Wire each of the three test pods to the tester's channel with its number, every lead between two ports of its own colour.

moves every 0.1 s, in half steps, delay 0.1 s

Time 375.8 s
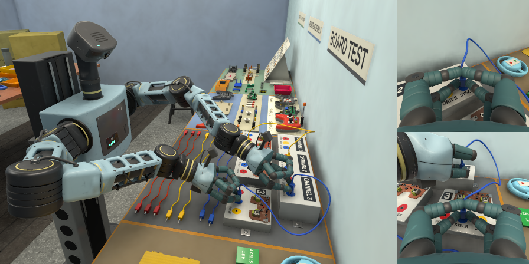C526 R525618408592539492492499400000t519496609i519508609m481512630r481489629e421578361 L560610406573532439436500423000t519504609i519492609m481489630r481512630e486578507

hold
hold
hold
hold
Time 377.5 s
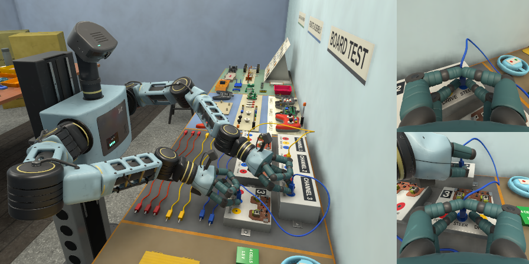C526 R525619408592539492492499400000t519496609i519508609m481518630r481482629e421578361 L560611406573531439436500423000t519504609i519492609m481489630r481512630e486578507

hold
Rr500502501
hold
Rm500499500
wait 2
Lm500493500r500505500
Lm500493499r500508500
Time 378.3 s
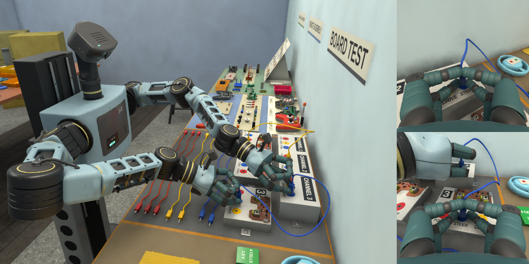C526 R525619408592539492492499400000t519496609i519508609m481515631r481485631e421578361 L560611406573531439436500423000t519504609i519492609m481489630r481512630e486578507

Lm500494498r500508499
Lm500495500r500505500
Lm500500501r500499501
Lm500502502r500497501
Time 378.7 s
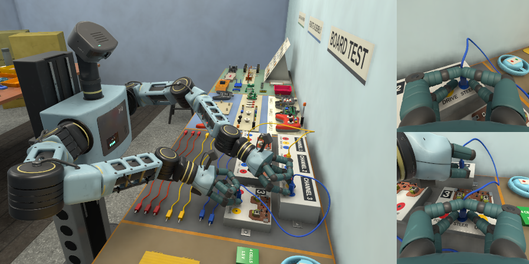C526 R525619408592539492492499400000t519496609i519508609m481515631r481485631e421578361 L560611406573532439436500423000t519504609i519492609m481482629r481519630e486578507

Lr500496501
Lm500502501
Lm500501501
L499498502
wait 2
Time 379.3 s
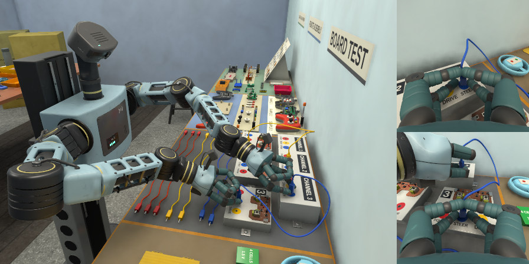C526 R525619408592539492492499400000t519496609i519508609m481515631r481485631e421578361 L560611406573532439436500423000t519504609i519492609m481485631r481515631e486578507

R500492502 L499492502
R501484504 L498484500
R503474503502498501500 L500474500
R505468503 L501468498
R505468503 L501470498
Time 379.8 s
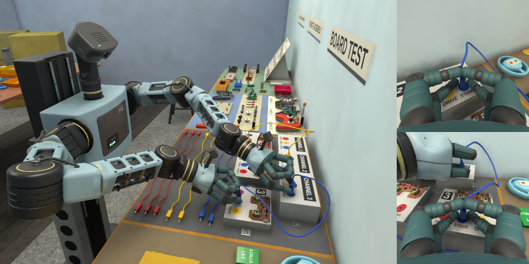C526 R526616408592540493493499400000t519496609i519508609m481515631r481485631e421577361 L560609406573532439436500423000t519504609i519492609m481485631r481515631e486576507

R505474503 L500474498
L498484500
R500492502
hold
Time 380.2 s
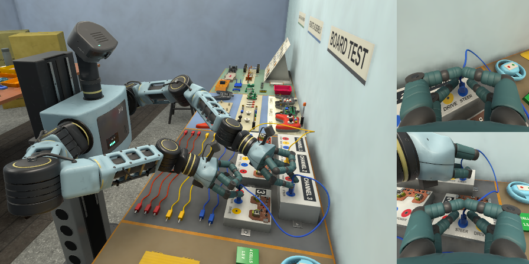C526 R527613408591540494493500400000t519496609i519508609m481515631r481485631e421576362 L560605405573532439436500423000t519504609i519492609m481485631r481515631e485575506

hold
R499498502
hold
Rm500490498r500511498
hold
Rm500491498
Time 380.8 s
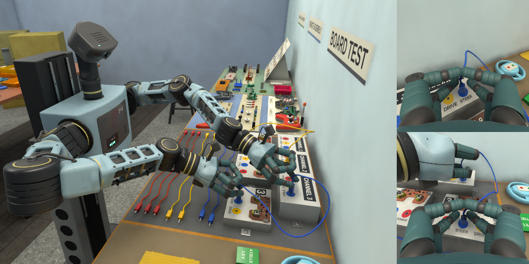C526 R527612408591540494493500400000t519496609i519508609m481510630r481491630e421576362 L560605405573532439436500423000t519504609i519492609m481485631r481515631e485575506

Rm500492499r500506499
Rm500490498r500509497
Rm500489497r500512495
Rm500487495r500514493
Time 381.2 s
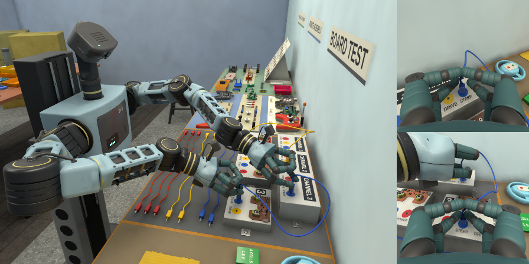C526 R527612408591540494493500400000t519496609i519508609m481509631r481492631e421576362 L560605405573532439436500423000t519504609i519492609m481485631r481515631e485575506

Rm500485493r500515493
hold
Rr500515493
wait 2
Lm500511498r500490498
hold
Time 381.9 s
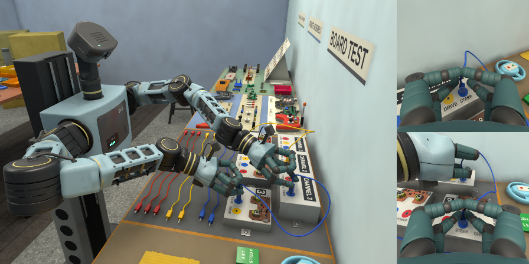C526 R527612408591540494493500400000t519496609i519508609m481508631r481492631e421576362 L560605405573532439436500423000t519504609i519492609m481485631r481515631e485575506

Lr500491498
Lm500506498r500493499
Lm500510497r500490497
Lm500513495r500489497
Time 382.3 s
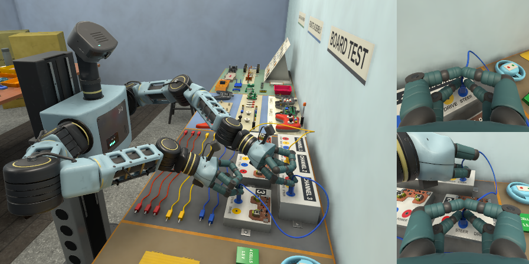C526 R527612408591540494493500400000t519496609i519508609m481508631r481492631e421576362 L560605405573532439436500423000t519504609i519492609m481491631r481509631e485575506

Lm500514494r500488495
Lm500515493r500486494
Lr500485493
hold
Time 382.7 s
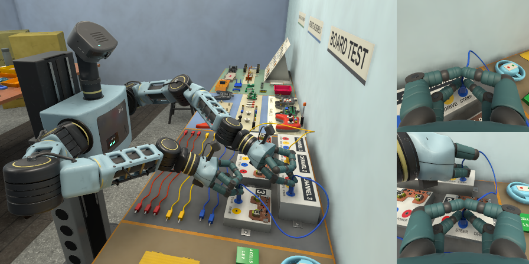C526 R527612408591540494493500400000t519496609i519508609m481508631r481492631e421576362 L560605405573532439436500423000t519504609i519492609m481492631r481508631e485575506

hold
R499506502 L499506502
R499512502 L500512502
R500520502 L502518500
R502526501 L502526500
R504530499m500497498r500500499 L503526497
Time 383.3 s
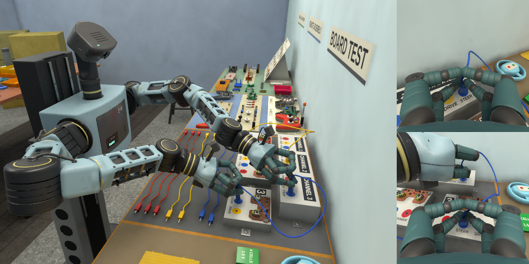C526 R527613409592539494493499400000t519496609i519508609m481507631r481495629e421576362 L560606405573531439436500423000t519504609i519492609m481493631r481508631e485577505

R504532499m500496496 L504528499m500505497r500493496
R502526500m500495496r500501498 L504522499m500507495r500491495
R502524500m500493496r500503498 L504522499m500508495r500489494
Rm500491495r500504498 L503520497m500511494r500485493
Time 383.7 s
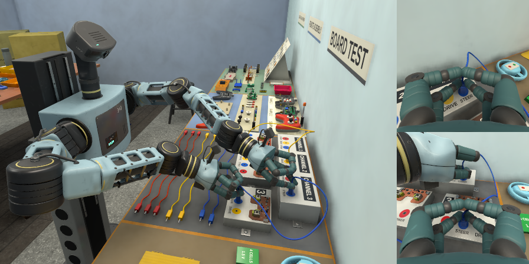C526 R528614408592538494493499400000t519496609i519508609m481507629r481494628e422577362 L561607405573530439436500423000t519504609i519492609m481492630r481509630e485578504

R500520498m500489495r500505499 L502518500m500514494r500485493
R496512499 L500510502m500513494
R492504500 L497502503
L497502503
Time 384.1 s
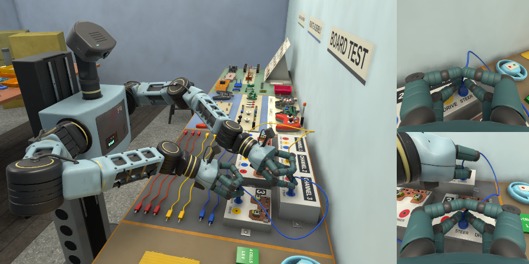C526 R527614408592539494493499400000t519496609i519508609m481506629r481494629e422577362 L561606405573531439436500423000t519504609i519492609m481493630r481509630e485578505

R492504502
L495502505
Rm500497500r500503499
Rm500496499r500505499
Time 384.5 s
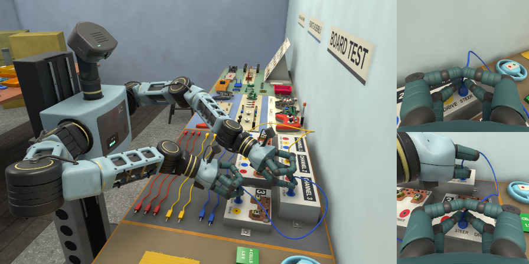C526 R527614408592539494493500400000t519496609i519508609m481506630r481493630e421577361 L561606405573531439436500423000t519504609i519492609m481493630r481509630e485577506

Rm500495499r500507498
Rm500493497r500509497 Lm500493499r500507499
Rm500491495r500510496
Rm500490494r500511494
L499500502m500494499r500507499
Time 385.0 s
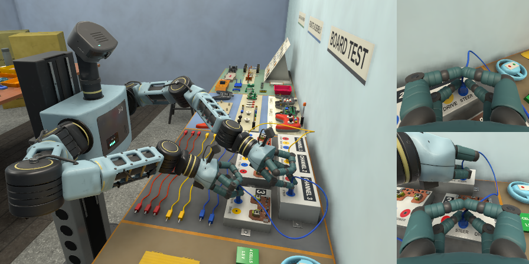C526 R527614408592539494493500400000t519496609i519508609m481507630r481494630e421577361 L561607405573531439436500423000t519504609i519492609m481488629r481514630e485577506

Lm500495500r500504500
Lm500497502r500502501
Lr500499502
Lm500500502
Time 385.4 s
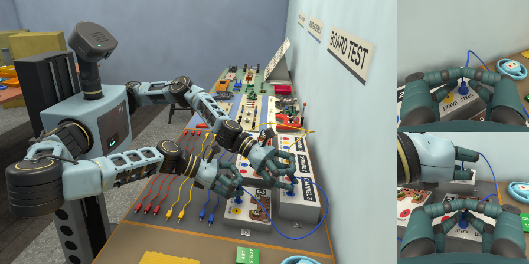C526 R527614408592539494493500400000t519496609i519508609m481507630r481495630e421577361 L561607405573532439436500423000t519504609i519492609m481483630r481518631e485577506

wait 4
L498498500
hold
L498500500
hold
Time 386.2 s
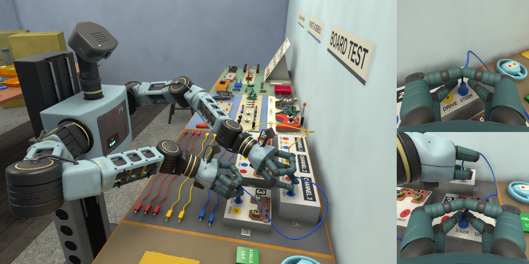C526 R527614408592539494493500400000t519496609i519508609m481507630r481495630e421577361 L561607405573532439436500423000t519504609i519492609m481483631r481517631e485577506

hold
hold
Rm500508500r500491501
Rm500507499r500492500
Rr500493499
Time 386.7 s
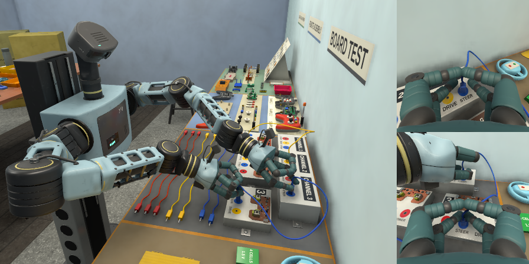C526 R527614408592539494493500400000t519496609i519508609m481509630r481492630e421577361 L561607405573532439436500423000t519504609i519492609m481483631r481517631e485577505

R496502501500500502500m500506498r500493499
Rm500506500r500492500
Rm500503501r500492501
Rm500501502r500498502
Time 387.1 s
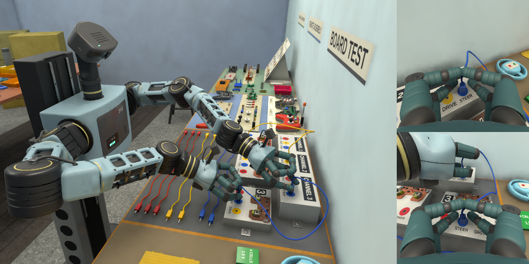C526 R526615408591541494493500400000t519496609i519508609m481517629r481481630e421577361 L561607405573532439436500423000t519504609i519492609m481483631r481517631e485577505

Rr500501501
Rr500503501
hold
Rm500500501
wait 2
R488492503 L490492511
R478484503 L480486519
